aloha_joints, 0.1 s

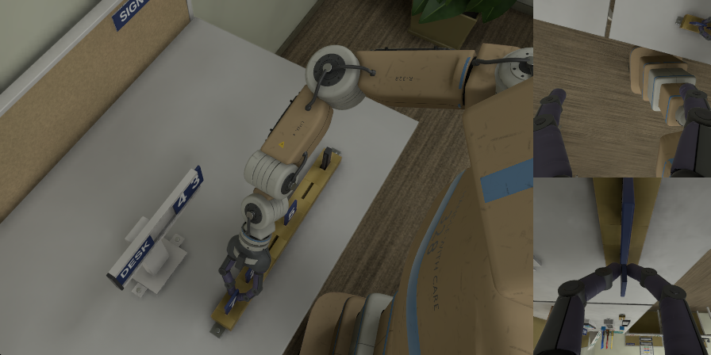R joints 74 10 -113 78 -31 -7 -11, 409 2 62, 14 48 -87, -96 27 0, 3, tips 0 -8 147, 0 11 147. L joints -24 146 47 103 -82 49 -127, 342 327 467, 0 0 -100, 0 -100 0, 126, tips 0 75 146, 0 -74 147. Torso joints 560. Base. Camera 249 274 1127, 14 -45 -88, -96 -28 -1
[-0.413, 2.555, 0.815, 1.805, -1.426, 0.860, -2.225, 1.00, 0.000, 0.075, 0.146, 0.000, -0.074, 0.147, 1.285, 0.178, -1.977, 1.356, -0.538, -0.118, -0.187, 0.02, 0.000, -0.008, 0.147, 0.000, 0.011, 0.147, 0.560, 0.000, 0.000, 0.000]

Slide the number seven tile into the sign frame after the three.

[-0.413, 2.555, 0.815, 1.805, -1.426, 0.860, -2.225, 1.00, 0.000, 0.075, 0.146, 0.000, -0.074, 0.147, 1.295, 0.183, -1.972, 1.372, -0.547, -0.122, -0.178, 0.00, 0.000, 0.015, 0.132, 0.000, -0.023, 0.125, 0.560, 0.000, 0.000, 0.000]
